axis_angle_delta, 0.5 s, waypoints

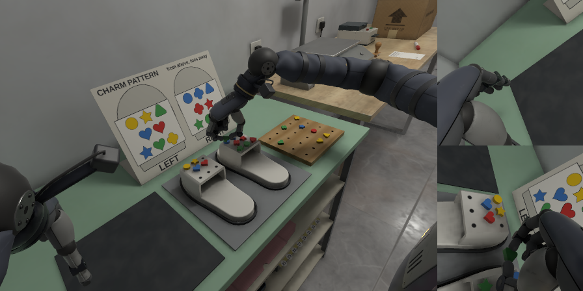R 576 -55 116, 1 2 -100, 58 82 2, 7, tips 18 31 106, 18 62 109, 7 44 66, -10 41 59, -22 41 53. L 482 356 174, 0 0 -100, -100 -2 0, 96, tips 15 12 123, 21 -103 125, 4 -106 126, -13 -107 121, -28 -104 102. Camera 158 303 491, 64 -50 -58, -67 -74 -10

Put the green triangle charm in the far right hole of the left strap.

right position: 3.0 6.3 -1.5; rotation: 0.31 -0.93 -0.16 0.4; gripper: 0.3; thumb: 0.0 0.2 -0.1; index: 0.0 -0.5 -0.3; middle: 0.0 0.0 0.0; ring: 0.0 0.1 -0.1; little: 0.1 -0.1 0.0
left position: 0.0 0.0 0.0; thumb: 0.0 -0.1 0.0; index: 0.0 -0.1 0.0; middle: 0.0 0.0 0.0; ring: 0.0 0.0 0.0; little: 0.0 0.0 0.0
